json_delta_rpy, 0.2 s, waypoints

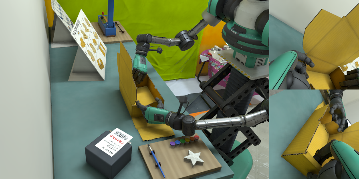R 539 -109 41, 37 -7 -93, 5 100 -6, 4, tips 15 31 123, 23 50 124, 6 51 124, -10 41 61, -22 40 55. L 548 96 66, -6 -98 -17, -100 6 1, 48, tips 20 -4 124, 16 -89 124, 7 -44 74, -10 -41 66, -21 -39 59. Base. Camera 866 864 689, -26 -79 -56, -96 29 4

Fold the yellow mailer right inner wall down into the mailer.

{"right": {"position": {"x": 0.6, "y": 0.2, "z": -2.1}, "rotation": {"roll": 2.9, "pitch": 0.5, "yaw": 1.5}, "grip": 0.00, "thumb": {"thumb_x": 3.0, "thumb_y": 21.0, "thumb_z": -7.0}, "index": {"index_x": -1.0, "index_y": -8.0, "index_z": -3.0}, "middle": {"middle_x": -1.0, "middle_y": -10.0, "middle_z": -5.0}, "ring": {"ring_x": 0.0, "ring_y": 1.0, "ring_z": -1.0}, "little": {"little_x": 0.3, "little_y": 0.0, "little_z": 0.0}}, "left": {"position": {"x": 0.4, "y": 1.2, "z": -8.4}, "rotation": {"roll": 0.0, "pitch": 0.7, "yaw": 0.2}, "grip": 0.48, "thumb": {"thumb_x": -6.4, "thumb_y": -1.9, "thumb_z": -0.1}, "index": {"index_x": -4.0, "index_y": -1.0, "index_z": 0.0}, "middle": {"middle_x": -0.8, "middle_y": 0.0, "middle_z": 0.0}, "ring": {"ring_x": 0.0, "ring_y": 0.2, "ring_z": 0.3}, "little": {"little_x": -0.5, "little_y": 0.2, "little_z": -0.1}}}
